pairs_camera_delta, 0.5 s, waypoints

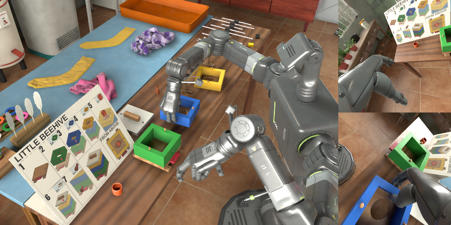R 26 17 1449, 11 54 84, -38 80 -46, 16, tips 15 31 124, 23 62 125, 7 62 125, -10 41 57, -22 41 52. L 92 180 974, 0 75 67, 100 -6 6, 96, tips 15 12 123, 23 -106 124, 6 -106 125, -10 -40 66, -21 -39 60. Base. Camera 1050, 0 -75 -67

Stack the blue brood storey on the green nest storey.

R: position x=-2 y=-28 z=-53 rotation rx=+0.4 ry=-15.7 rz=-14.6 grip=-15 thumb thumb_x=+3 thumb_y=+29 thumb_z=-12 index index_x=-2 index_y=-13 index_z=-5 middle middle_x=-1 middle_y=-13 middle_z=-6 ring ring_x=+0 ring_y=+1 ring_z=-1 little little_x=+0 little_y=+1 little_z=-1 | L: position x=+0 y=+0 z=+0 thumb thumb_x=+0 thumb_y=+0 thumb_z=+0 index index_x=-1 index_y=+0 index_z=+0 middle middle_x=+0 middle_y=+0 middle_z=+0 ring ring_x=+0 ring_y=+0 ring_z=+1 little little_x=+0 little_y=+0 little_z=+0 | base forward=+0 left=+0 turn_left=+0.0
